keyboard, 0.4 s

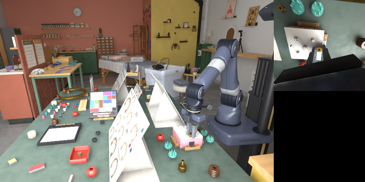R 258 473 733, -1 100 0, 49 0 -87, 21. Base. Camera 547, -1 31 95, 100 3 0

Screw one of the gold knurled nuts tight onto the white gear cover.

> e2 x21
